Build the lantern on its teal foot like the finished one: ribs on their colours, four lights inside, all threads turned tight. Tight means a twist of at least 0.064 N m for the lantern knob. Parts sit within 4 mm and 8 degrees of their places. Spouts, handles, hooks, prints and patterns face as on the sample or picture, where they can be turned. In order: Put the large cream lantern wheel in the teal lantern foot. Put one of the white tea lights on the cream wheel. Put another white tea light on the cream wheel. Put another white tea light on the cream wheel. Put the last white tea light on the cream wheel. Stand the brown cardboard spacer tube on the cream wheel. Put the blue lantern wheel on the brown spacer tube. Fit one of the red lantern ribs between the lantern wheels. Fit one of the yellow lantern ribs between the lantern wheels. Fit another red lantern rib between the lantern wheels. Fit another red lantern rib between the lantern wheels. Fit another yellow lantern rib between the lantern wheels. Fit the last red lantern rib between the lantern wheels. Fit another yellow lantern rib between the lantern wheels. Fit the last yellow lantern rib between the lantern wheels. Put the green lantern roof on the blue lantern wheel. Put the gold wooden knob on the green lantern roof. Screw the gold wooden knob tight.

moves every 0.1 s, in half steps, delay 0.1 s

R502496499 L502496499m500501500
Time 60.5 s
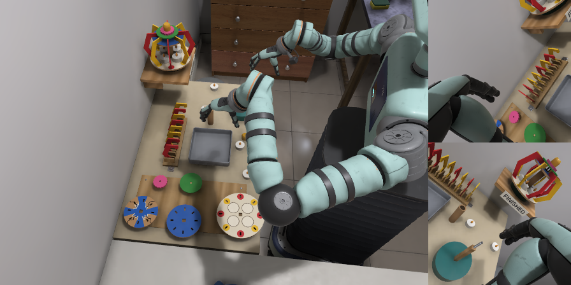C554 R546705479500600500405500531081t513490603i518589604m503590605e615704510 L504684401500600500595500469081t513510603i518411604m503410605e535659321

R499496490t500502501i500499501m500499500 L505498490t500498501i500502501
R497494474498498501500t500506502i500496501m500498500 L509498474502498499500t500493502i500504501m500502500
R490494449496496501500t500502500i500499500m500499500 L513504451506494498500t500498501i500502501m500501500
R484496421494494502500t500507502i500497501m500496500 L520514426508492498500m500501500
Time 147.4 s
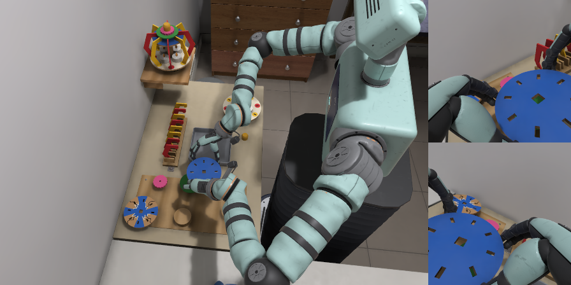C554 R493734401494590458401500512072t512497605i517582605m503581606e541679484 L490735376503591542600500492072t513503605i518418605m504418606e527670285

R541470595500496500500 L545468594500498500500t500499500
R541472595 L543470595500496500500i500501500
R541474595502498498500 L544472597e459546595
R542476597502496498500 L544476597500498500500e463540604
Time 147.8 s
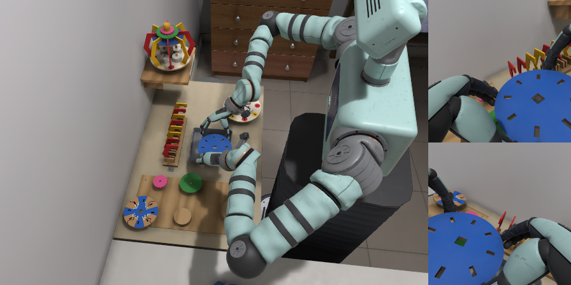C554 R501728422495590458401499510072t512497605i517582605m503581606e551672504 L499728397502590543600500494072t512503605i518418605m504418606e519681300

R540478598 L543478595500498500500t502499501e473540608
R540478598500498500500 L543478595500498500500e482536614
R542480597500498500500 L544480597500498500500t502499500e491532617
R542482597500496498500t501502500 L542480597500496502500e503530618
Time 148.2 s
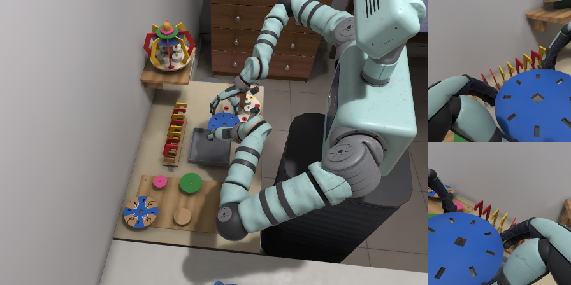C554 R510724443496591458400499508072t512497605i517582605m503581606e567662520 L508724418502591542600500496073t512503605i517418605m504418606e512689324

R539484596 L541482595e525544613
R537486596500498500500 L541484595500498500500e547554611
R538490598500496500500t501501500i500498500 L541488595500498500500i500501501e552544607
R538492598 L541492595502498502500e543516603
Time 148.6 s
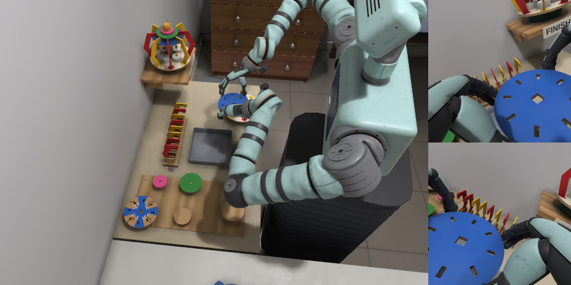C554 R518721465497590457400500506072t512497605i517582605m503581606e587649528 L517721440501591541600500498073t512503605i517418605m504418606e517699349

R537496596502498500500 L541496593502496502500e532490597
R534500589502496500500 L538498588i500502500m500501500e514462591
R523502567i501499501 L527502566e499454568
R514504544 L515504542502500500500e495460544
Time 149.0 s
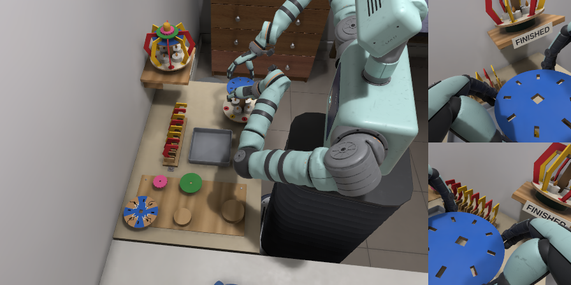C554 R526721485498591458400500503072t512497604i517582605m503581606e601638529 L525721461499591542600501500072t512503604i517418606m504419606e524697371

R510506528500500500500t501501500e475462489 L512504528t501498500e497466533
R510504526e462452484 L511502524e499470531
R509504523e471468490 L511504520e502476526
R506504517e487490497 L507504515500498500500e502482520
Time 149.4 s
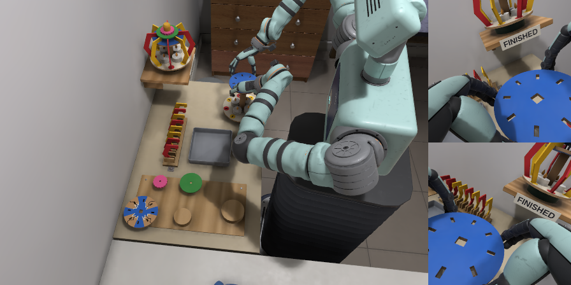C554 R528722493498590457400499503072t512497604i517582606m503581606e598629527 L528723468499591542600500501072t513503604i517418605m504419606e524690380

Rt501502501e494498499 Lt501500501
hold
Li501500500
R501498496 Lt500498500i500501500
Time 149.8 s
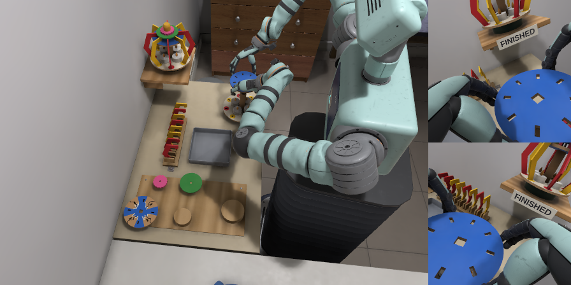C554 R528723495498590457400500503072t512497605i518582606m503581606e597628527 L528723469499591542600500501073t513504605i517418605m504419606e524687382

hold
Ri500498500
R503498495 L501496496
R503498493
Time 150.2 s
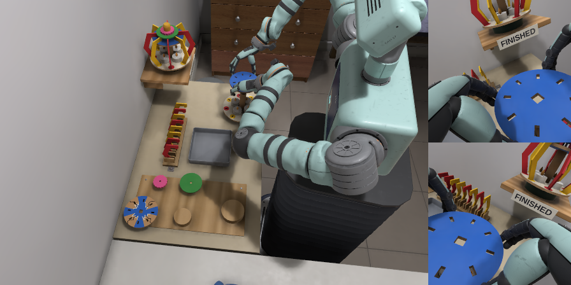C554 R528723494498590457400500503071t512497605i518581606m503581606e597628527 L528723469499591542600500501072t512503605i517418605m504419606e524687382

hold
Li501501500
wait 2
R502498498502500500500 L502498498502500500500
L500500498e492488500
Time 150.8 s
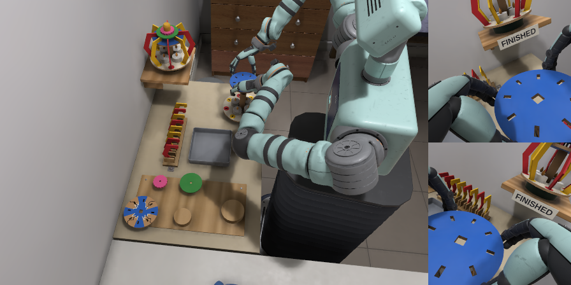C554 R528723494498590457400500503071t512498605i518581605m503581606e598629527 L528723469499591542600500501072t512503605i518419605m504419606e524688382

R501500496503500497500 L500504498503500497500e488482501
R499504496505500497500 L500508498505500497500e489486498
R499512496503500497500 L500516498503502497500t501499500e490484502
R501522496 L502524498e491480506
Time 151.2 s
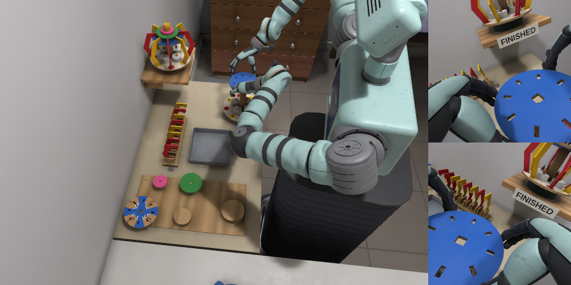C554 R528724494500592460400501503071t512498605i518581605m503581606e598630527 L528725469501590544600499501072t512503605i518419605m504419606e522685381

R502528498 L502528498e497490507
R502530498t501502500i500499500 L502528498e505504503
R501524496 L502522498e507508503
R502516498 L502516498
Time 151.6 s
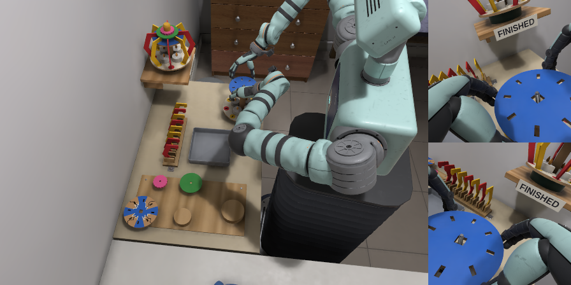C554 R528731494501592460400502503071t512498605i518581605m503581606e599638529 L528731469501589545600498501072t512503604i518419605m504419606e521683382

Rt501501500 L502508498
R501500496
hold
hold
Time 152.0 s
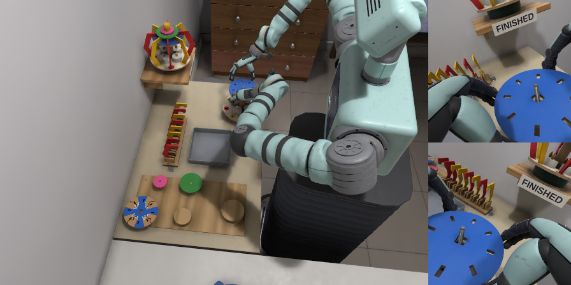C554 R528733494501592460400502503071t512498605i517581605m503581606e599641530 L528734469502589545600498501071t513503604i518419605m504419606e522684382

Rt501501500
R503498495t501500500 L503498497
R503500495 L503500497
R503502495500500502500 L502502498
R501504496 L502504498
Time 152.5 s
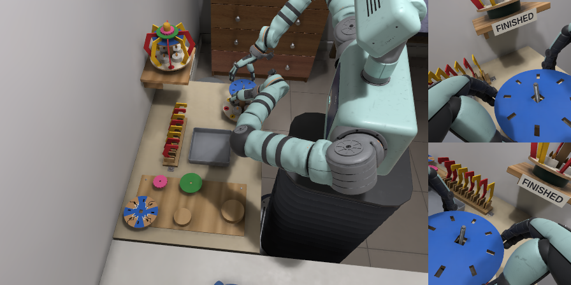C554 R528734494501592460400502503071t512497604i517581605m503581606e599641530 L528734469502589545600498501071t513503604i518419605m504419606e522685382

R502506498 L502504498
R501506496t500501500 L502506498
R501508496 L502508498
R501506496 L502506498
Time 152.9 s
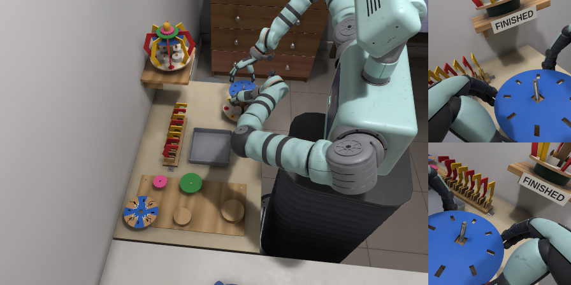C554 R528735494500592460400501503071t512497604i517581605m503581606e600644530 L528736469502589545600498501071t512503604i518418605m504419606e522685382

R501502496 L502502498
R503500497 L502500498
hold
R501498496
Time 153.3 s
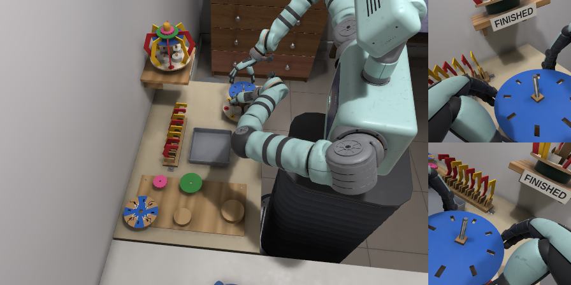C554 R528737494500592460400501503071t512497604i517581605m503581606e600645530 L528737469502589545600498501071t512503604i518419605m504419606e522686382

hold
hold
R502496502 L503496493
R501496506i500499500 L501496487i500500501
R502492510t500499500i500501500m500501500 L500492482t500501500i500499500m500499500
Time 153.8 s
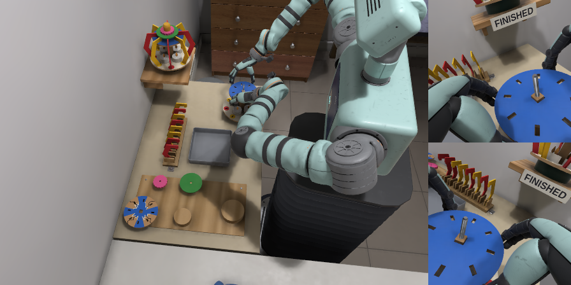C554 R528737495500592460400501503071t512498604i517581605m503581606e600645530 L528737469502589545600498501071t513503604i518419605m504419606e522686381

R503484512t500495500i500505500m500505500 L500482480t500504500i500496500m500496500
R500466510m500504500 L500466484t500505500i500496500
R501454506 L502456489t500503500m500497500
R502458502 L503458495e500502498
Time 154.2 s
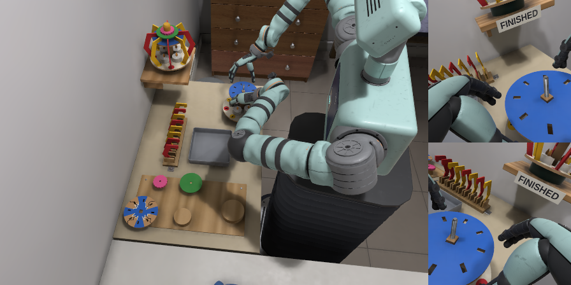C554 R528733498500592460400501503079t512493604i518585605m503585606e597638529 L527734465502589545600498501078t513506604i518415605m504416606e520686378

R503470497 L502468498m500499500e506510499
R503482495
L502494498500500502500
hold
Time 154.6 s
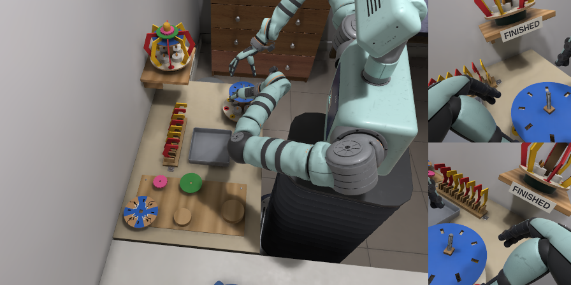C554 R528727498500592460400501503080t512493604i518586605m503585606e596630527 L528727465502589545600498501080t513507604i518414605m504415606e520686377

R500498498
hold
R499496496
R495496495
